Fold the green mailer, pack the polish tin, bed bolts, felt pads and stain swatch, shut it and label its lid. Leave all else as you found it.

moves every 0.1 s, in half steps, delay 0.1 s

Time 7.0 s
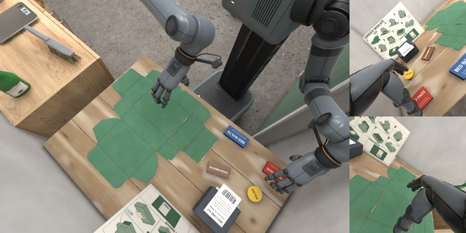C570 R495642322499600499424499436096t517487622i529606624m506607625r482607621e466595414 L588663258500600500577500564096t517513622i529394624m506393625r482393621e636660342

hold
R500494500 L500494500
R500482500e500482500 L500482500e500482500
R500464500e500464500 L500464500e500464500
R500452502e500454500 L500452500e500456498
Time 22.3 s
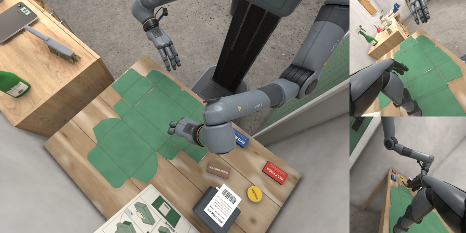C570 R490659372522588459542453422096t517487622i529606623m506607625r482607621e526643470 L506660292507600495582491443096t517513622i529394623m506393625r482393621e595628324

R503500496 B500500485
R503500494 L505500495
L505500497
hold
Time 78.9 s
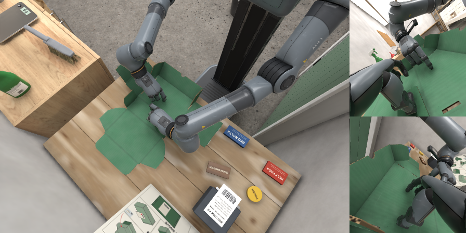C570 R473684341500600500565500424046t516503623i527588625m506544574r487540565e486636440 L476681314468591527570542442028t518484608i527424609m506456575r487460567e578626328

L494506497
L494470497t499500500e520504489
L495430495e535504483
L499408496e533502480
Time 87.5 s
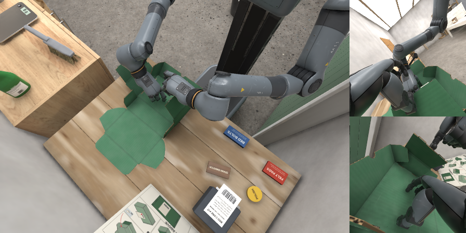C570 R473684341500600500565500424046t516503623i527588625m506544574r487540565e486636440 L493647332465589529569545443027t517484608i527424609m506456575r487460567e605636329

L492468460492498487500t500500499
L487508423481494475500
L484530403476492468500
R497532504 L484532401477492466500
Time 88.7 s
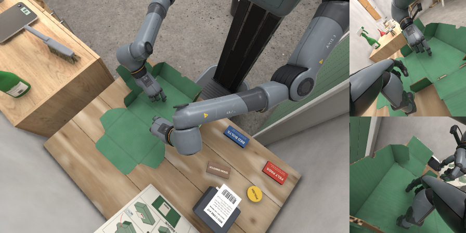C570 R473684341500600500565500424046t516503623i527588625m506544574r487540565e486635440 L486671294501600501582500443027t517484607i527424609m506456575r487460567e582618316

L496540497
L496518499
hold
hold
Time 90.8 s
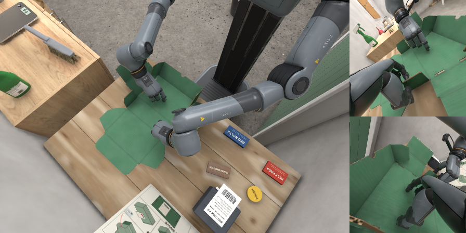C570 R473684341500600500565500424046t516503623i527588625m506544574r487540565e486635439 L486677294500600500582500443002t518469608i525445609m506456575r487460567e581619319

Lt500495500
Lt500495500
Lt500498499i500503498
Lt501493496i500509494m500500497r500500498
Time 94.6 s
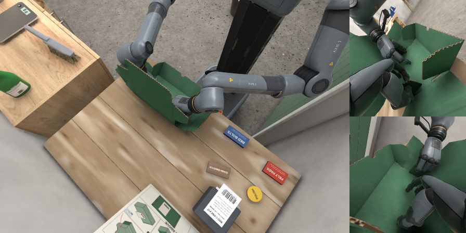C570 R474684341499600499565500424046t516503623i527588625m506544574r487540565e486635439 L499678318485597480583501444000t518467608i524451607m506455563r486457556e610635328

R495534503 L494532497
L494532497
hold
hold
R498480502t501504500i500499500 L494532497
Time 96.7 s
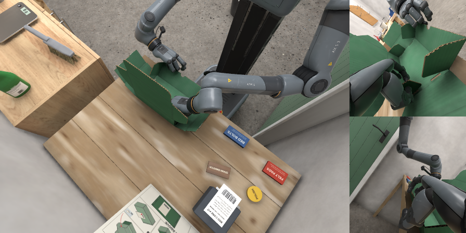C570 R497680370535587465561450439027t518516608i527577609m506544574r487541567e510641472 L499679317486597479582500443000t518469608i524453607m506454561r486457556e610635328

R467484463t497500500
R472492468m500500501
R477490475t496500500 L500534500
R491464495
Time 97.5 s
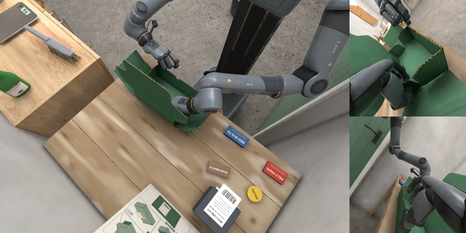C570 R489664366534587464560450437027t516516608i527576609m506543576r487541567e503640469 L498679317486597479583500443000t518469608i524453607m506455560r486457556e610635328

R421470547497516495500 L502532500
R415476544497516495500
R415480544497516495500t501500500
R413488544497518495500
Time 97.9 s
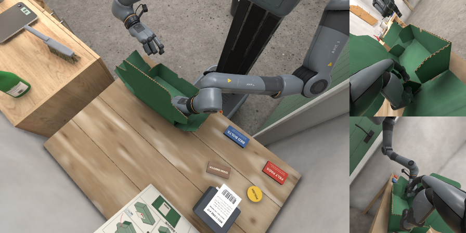C570 R474655377532585458551447432027t517516608i527576609m506543575r487541567e502637475 L498679317486597479582500443000t518469608i524453607m506455560r486457556e610635328

R411498542495518495500
R410510538494518497500
R410518536494518497500
R408524533494520497500
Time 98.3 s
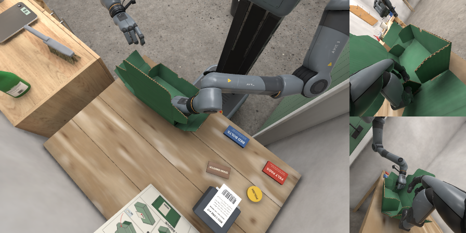C570 R455654386528582450540443428027t517516608i527576609m506543575r487541567e500635476 L498679317486597479582500443000t518469608i524453607m506455560r486457556e610635328

R411526532494520497500
R428524524496516497500
R449518517496510497500
R471510508
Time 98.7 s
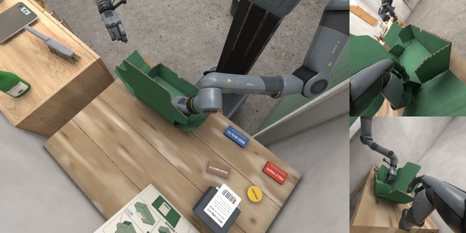C570 R437658393523579443529439426027t517516608i527576609m506543575r487541567e496634473 L498679317486597479582500443000t518469608i524453607m506455560r486457556e610635328

hold
R497504495502502500500
hold
hold
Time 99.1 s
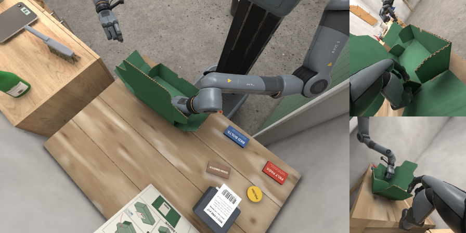C570 R434659395522578442527438426027t517516608i527576609m506543575r487541567e494634473 L498679317486597479582500443000t518469608i524453607m506455560r486457556e610635328

hold
hold
R495504495
R493506493
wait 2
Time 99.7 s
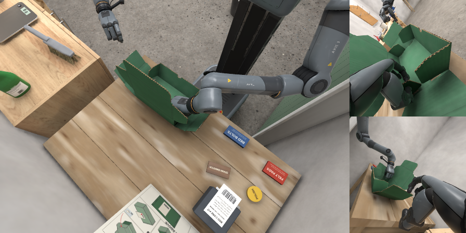C570 R434659394521578442526438426027t517516608i527576609m506543575r487541567e494634472 L498679317486597479582500443000t518469608i524453607m506455560r486457556e610635328

R496504497
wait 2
Rt500499503i500503505m500500504r500499501
Rt500492511i501513513m500503520r500499513
Rt500481515i502523515m500524542r500508537
Rt500474510i502525508m500556544r497544552
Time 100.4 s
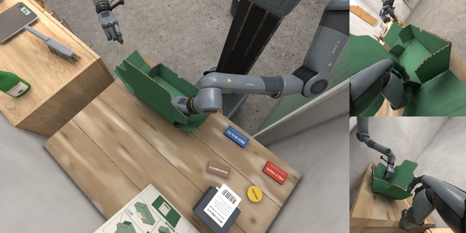C570 R434660394521578442526438426031t517514611i527581615m506543581r487539570e494634472 L498679317486597479582500443000t518469608i524453607m506455560r486457556e610635328

Rt500480504i501515501m500554529r495561542
Ri501506499m500538509r496553518
Rm500518500r497530501
Rt500498500m500509500r499514497
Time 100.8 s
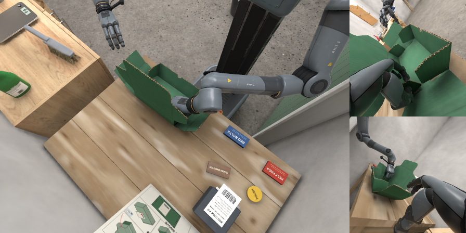C570 R434660394521579442526438426096t517489622i529605623m506598625r483593624e494634472 L498679317486597479582500443000t518469608i524453607m506455560r486457556e610635328

hold
hold
hold
Re489484519
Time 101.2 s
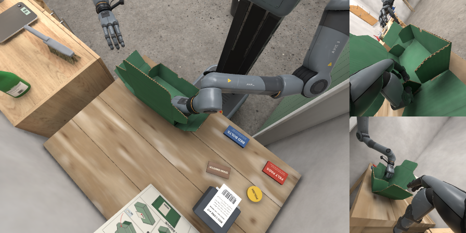C570 R434660394521578442526438426096t517487622i529606623m506606625r482606621e494634472 L498679317486597479582500443000t518469608i524453607m506455560r486457556e610635328

Re478464541
Re471452548
Re470450542
Re469448536
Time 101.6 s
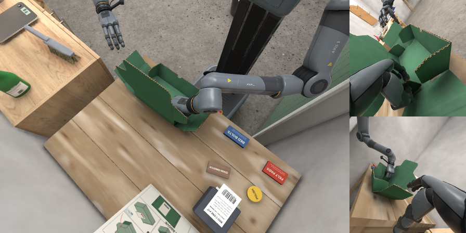C570 R434660394521579442527438426096t517487622i529606623m506606625r482607621e490628479 L498679317486597479582500443000t518469608i524453607m506455560r486457556e610635328

Re469446532
R499518492t500508502i499495502m500495500r501493500
R504544484498500500500t500514502i499489502m500489500r501488500
R507562479496500499500t500514501i499489501r501487500
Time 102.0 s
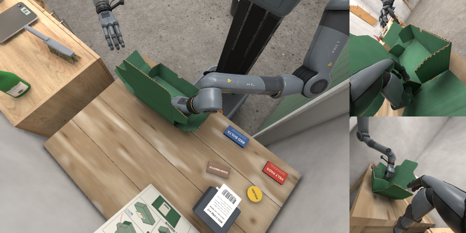C570 R434661394521579442527438426096t517488622i529605624m506606625r482605621e485618485 L498679317486597479582500443000t518469608i524453607m506455560r486457556e610635328

R509568479496500497500i499489500m500489500r501494500
R514546476496500497500t500505500i500498499m500496499r501494500e505518482
R524510471496502497500i500497500m500496500
R536478471498510500500t500497499i500501500m500500499
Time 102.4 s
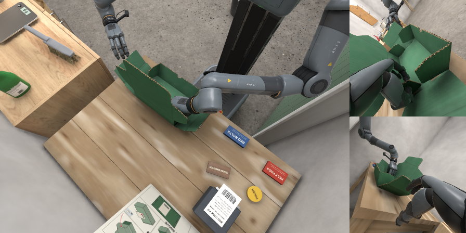C570 R437673390523576439526435428072t517504626i528592625m506593625r483593621e486624479 L498679317486597479582500443000t518469608i524453607m506455560r486457556e610635328

R554464473500520500500t500502500i499493500m500495500
R562462475500524500500t500501500i500499500m500498500
R556470476500522500500t500504500i500499500
R548480477500518500500t500514500i500495500m500496500
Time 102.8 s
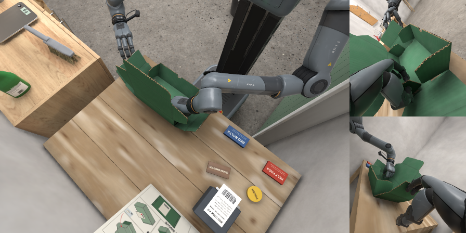C570 R448666384515576437517435426068t517504624i527588625m506589624r484590621e495623490 L498679317486597479582500443000t518469608i524453607m506455560r486457556e610635328

R546486476500518498500t501519499i499491500m500494500e530484533
R548490477498520498500t500497499i500504499m500501500e528480532
R548496477500520500500t500489499i501511499e524482528
R546502476502520500500i501515499e516480527
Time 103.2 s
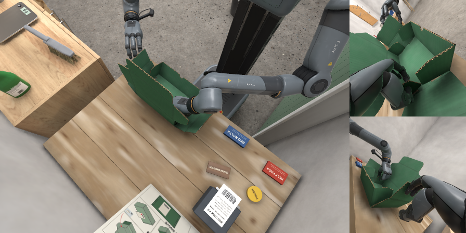C570 R458661381505575435505434425048t517517624i526579625m506586625r484590621e502619498 L499679317486597479582500443000t517469608i524453606m506455561r486457556e610635328

R544504476502522500500i501512499e501470524 L497526504502502498500t503478490i499510494
R541506480500522500500i501509499e480454523 L497524504
R541508482498522502500 L499526504
R538510485498524502500i500504500 L499528504
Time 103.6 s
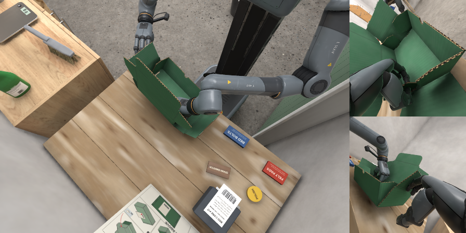C570 R467661377494575434492434425071t517504623i528592624m506590625r484590621e503613503 L499681317486597480583500444000t516469608i524454605m506455564r486457556e610635328

R534514489500526502500i500502500 L499530504
R527520492502526500500
R526520490504524501500i500499500 L499528504
R526520488504524501500i500498501
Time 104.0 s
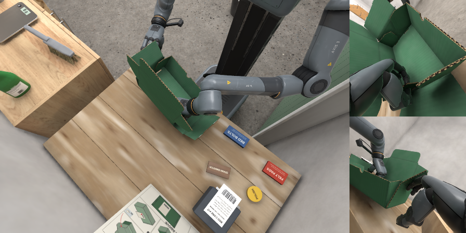C570 R474662375479573435476432431072t517503623i528595624m506590625r484590621e489602501 L499681317486597480583500444000t515470608i524454603m506455564r486457556e610635328

R524520485506524501500i500498501 L499528506
R514520474506522501500i500497501 L497530506
R500518456506516501500
R488514446506506501500i500498500
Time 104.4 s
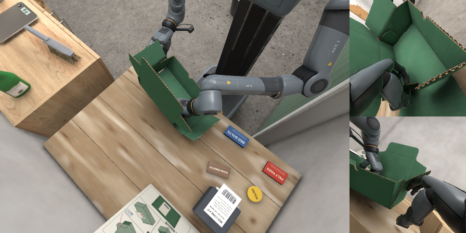C570 R477664373468573439464431437071t517503623i528591625m506590625r484590621e492608499 L499682317486597480583500444000t514470608i524455603m506455564r486457556e610635328

R484512445508494499500i500501500 L499526506
R488514454 L499530508
R499514467i500503500 L497528508
R507512479508492499500i500503500 L497524508
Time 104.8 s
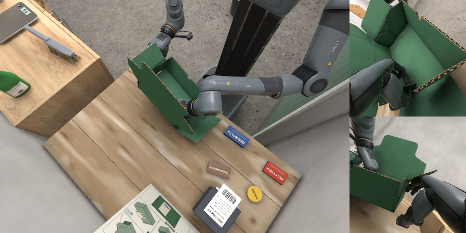C570 R473664366466573441461432438069t517503623i527588625m506590625r484590621e489614493 L499683316486597479583500444000t514472610i524456603m506455564r486457556e610635328

hold
Ri500503500 L496522512
hold
R504514488 L496522512500502498500
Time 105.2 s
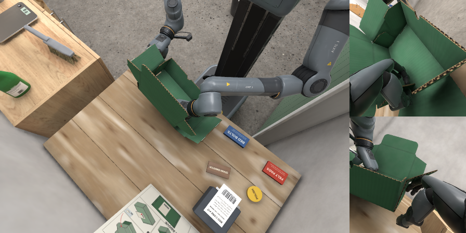C570 R474664365466573441462432437069t517503623i527589625m506590625r484590621e488614493 L499684316486597479583500444000t514472610i524455603m506455564r486457556e610635328

R499518496508492501500 L496522512499502494500
R494520501 L496524514495504491500
R490518503508492501500i500503499 L494524513495504493500
R487516504506490503500 L496522512495502493500
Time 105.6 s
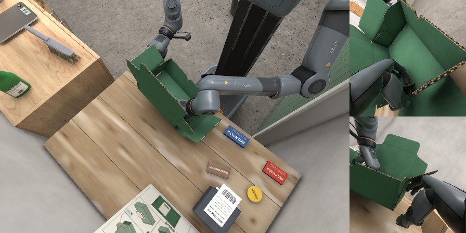C570 R473667367467574441463433436070t517503623i528591625m506590625r484590621e488613493 L499684316490597476583495444000t514472610i524455603m506455564r486457556e609635328

R485514506506490501500 L496524512493502491500
R484514510506490501500i500502500 L494524513493504491500
R484512510504490501500 L496522512495504491500
R485512508502492500500 L496522512495502491500
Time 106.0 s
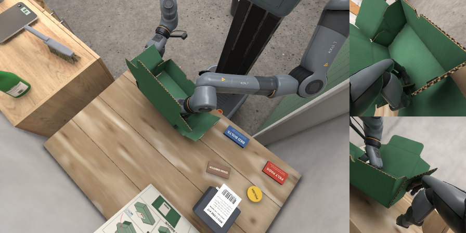C570 R470669369471576441468435432070t517503623i527590624m506590625r484590621e486608495 L499684317495596471582488444000t514472610i524456603m506455564r486457556e606635328

R483512508502492498500e501492506 L497524510493502493500
R480512509504490499500i500502500e499490506 L499524510493502493500
R480510511506488499500e493484505 L499524508493502491500
R480508513504488499500i500501500e491480505 L499524508495502491500
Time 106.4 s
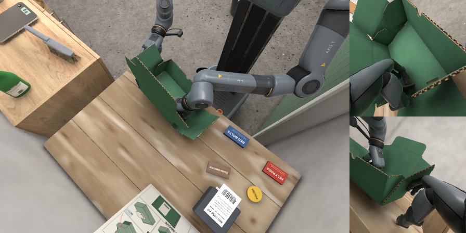C570 R468671372475577441471436429071t517503623i528591625m506590625r484590621e487607496 L498685317498594467582482445000t514472610i524456602m506455564r486457556e605635328

R480508513504490499500e493482505 L501522506495502491500
R478508513504490499500 L501522506493502491500
R480508513504490499500 L499522506493502491500
R475508521507484497500i500501500 L501522504495502493500
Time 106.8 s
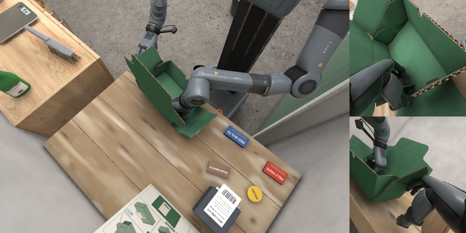C570 R464673375481579442477438425070t517503623i528591625m506590625r484590621e486604498 L498685317503593462580475446000t514472609i524456602m506455564r486457556e602635328

R461510531508478497500i500499500
R450510539508474497500e576556519 L501520504
R447510547508474497500
R447508549508472497500
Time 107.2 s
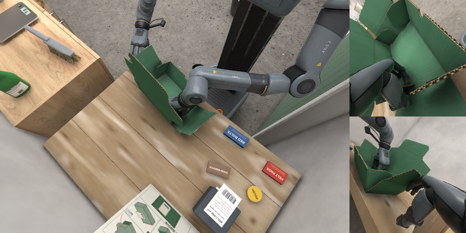C570 R456674383492582444489443418070t517503623i528590625m506590625r484590621e494609501 L498686318505592461580473447000t514471609i524456602m506455564r486457556e601634328

R449506545506472499500
R445500543504474499500
R448494541504474499500
R450482537502474498500e460492482
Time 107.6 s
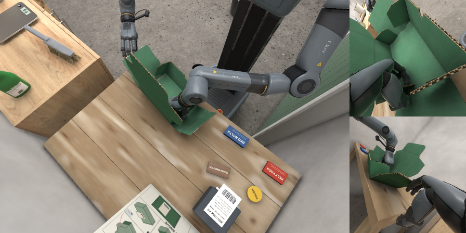C570 R445675393503585447505447415070t517503623i528590625m506590625r484590621e499616498 L498686318505592461580473447000t514471609i524456602m506455564r486457556e601634328

R455470532498476498500
R462464525498482498500
R473468516498486498500
R485478508498490498500
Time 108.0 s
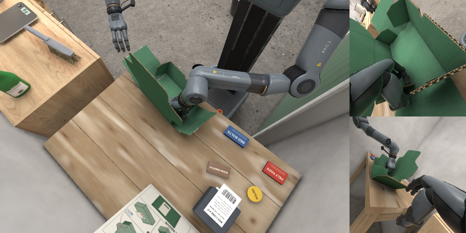C570 R437668400512584448518446418070t517503623i528590625m506590625r484590621e492615495 L498686318505592461580473447000t514471609i524456602m506455564r486457556e601634328

R492492501
R496500497500500500500
hold
hold
hold
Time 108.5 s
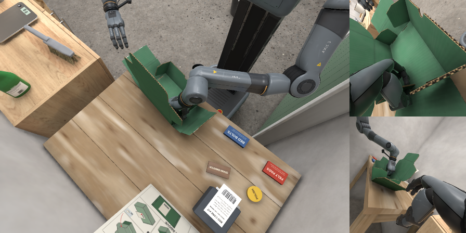C570 R436666401514584447520445419070t517503623i528590625m506590625r484590621e490614494 L498686318505592461580473447000t514471609i524456602m506455564r486457556e601634328

hold
R498500500
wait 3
L502522502
L502524502
L502526502
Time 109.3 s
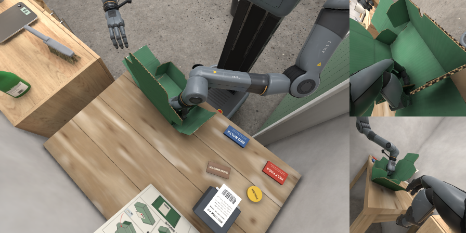C570 R436666401514584447520445419070t517503623i528590625m506590625r484590621e490614494 L498686318505592460580473447000t513471609i524456602m506455564r486457556e601634328

L502528502
hold
hold
L504528503
Li499507499
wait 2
R525474483500506500500
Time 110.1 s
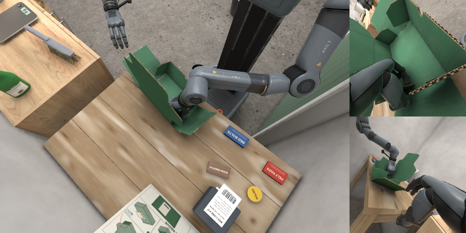C570 R436666401514584447520445419070t517503623i528590625m506590625r484590621e490614494 L498686317505592460580473447000t514471609i524457601m506455564r486457556e601634328

R553450469500510500500
R563450454500510500500e521464539 L504528503
R559466438500508500500
R553484425
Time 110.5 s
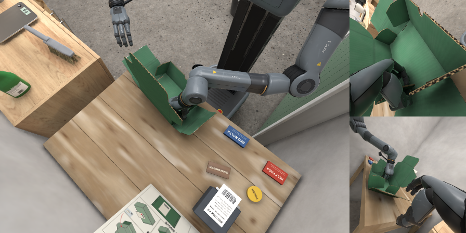C570 R446657396510584446515445418070t517503623i528590625m506590625r484590621e494609500 L498686317505592460580473447000t514471609i524457601m506455564r486457556e601634328

R546498418
R527504413e458500468
R507506412
R488508428
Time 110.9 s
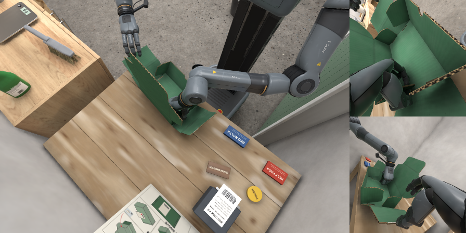C570 R456655379509584446514446417073t516501623i528590625m506590625r484590621e488607497 L498686317505592460580473447000t514471609i524457601m506455564r486457556e601634328

R475508446t499505501
R480508469t499506501
R493506491t499507501
R507500533t500505501r500499500
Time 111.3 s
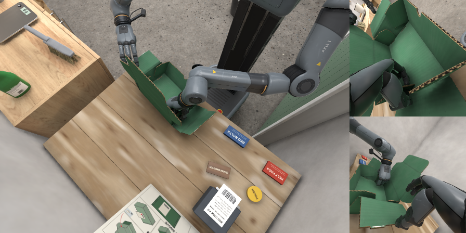C570 R453656368509584447514446417074t517500623i528590625m506590625r484589621e481609490 L498686318505592460580473447000t514471609i524457601m506455564r486457556e601634328

R512496570498500500500t501507501i500497500m500498500r500495500
R495506590496500499500t502506500i500496500e559500551
R471516591492500497500t502499500i500501500m500501500r500502500e558516535
R457520589492500497500t502496499i500502500m500501500e550524519
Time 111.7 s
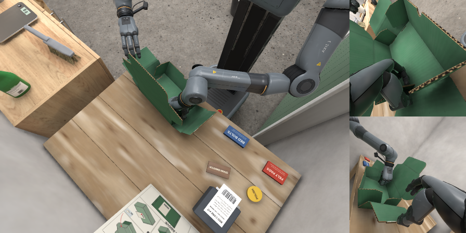C570 R454655381509583445515445418065t516507624i527588625m506589625r484586621e490608498 L498686318505592460580473447000t514471609i524457601m506455564r486457556e601634328

R453526586492500497500t501495500e541524510
R457548577490500497500t500498500e529534494
R465566562488500496500e521542481
R476566543490500497500
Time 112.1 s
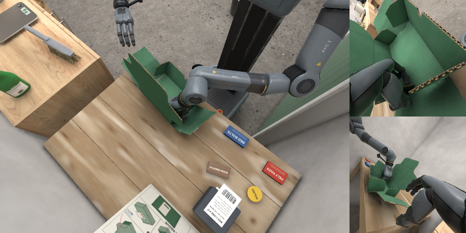C570 R446661399510579440513439422070t517503624i527590625m506590625r484590621e499614500 L498686318505592460580473447000t514471609i524457601m506455564r486457556e601634328

R484552524492500499500
R493532509
hold
hold
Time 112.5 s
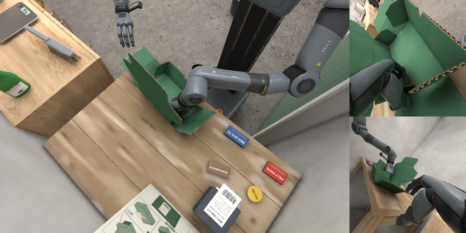C570 R443671405511575435513434426070t517503624i527590625m506590625r484590621e501621496 L498686318505592460580473447000t514471609i524457601m506455564r486457556e601634328

hold
R495502495 L504528501
R493502491 L503528496 B498500498
R492504487500498498500 L501528492 B495500496
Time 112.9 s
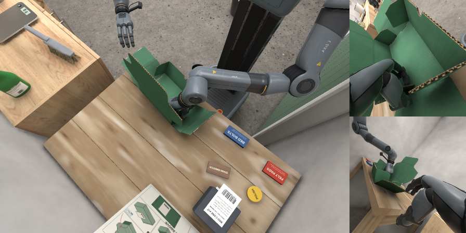C570 R443672405511575435513434426070t517503624i527590625m506590625r484590621e501621496 L498686318505592460580473447000t514471609i524457601m506455564r486457556e601634329

R488502482 L498528488 B493500493
R485500478500498500500 L496528483502500498500 B491500491
R482502473 L495528481 B489500488
R480504467500498500500 L493528479502500498500 B488500487
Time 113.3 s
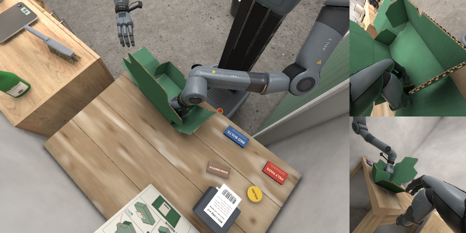C570 R443671407511575435512434426070t517503624i527590625m506590625r484590621e501622497 L498686318505592461580473446000t514472609i524457601m506455564r486457556e600634329

R479504463500496500500 L492528475 B487500486
R478504456502496500500e467504473 L492528473500498498500 B485500486
R477504450502496500500e466504471 L495526467500496498500 B484500485
R477502452500496500500e468506467 L497526465 B484500485
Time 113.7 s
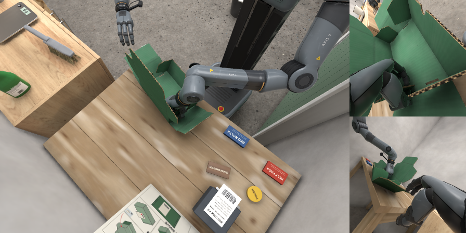C570 R442672408510576435511434425070t517503624i527590625m506590625r484590621e503623499 L495687320504592460579473445000t513471609i524458601m506455564r486457556e599632331

R481500451500494500500 L502520460502496500500 B485500486
R483502447500494500500 L504518460502494500500 B485500487
R481502449500496500500 L504518460 B486500487
R482502453500496500500 L505520464500496498500 B487500488
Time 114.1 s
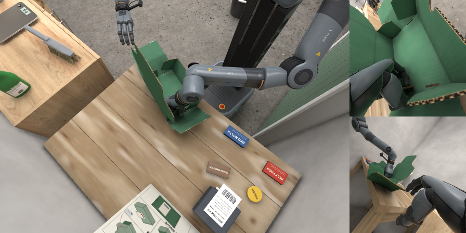C570 R442672409510575435511434426070t517503624i527590625m506590625r484590621e503625499 L495687320504592461578473444000t513471609i524458601m506455564r486457556e598631334

R486502458502496500500 L507520467500494498500 B489500490
R489502462500496500500 L508520471 B491500492
R491502466500496500500 L510520475502496498500 B493500494
R494502473 L513520478 B495500496
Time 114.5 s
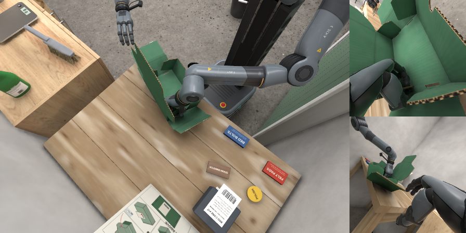C570 R442672408510575435511434426070t517503624i527590625m506590625r484590621e504626498 L495687320504592460578473444000t513471609i524458601m506455564r486457556e598629336

R497502479502498500500 L514520484500498498500 B497500498
R500502484500498500500 L516522488500498498500
R502502488500498500500 L516524490502496498500
R501502492 L516528490
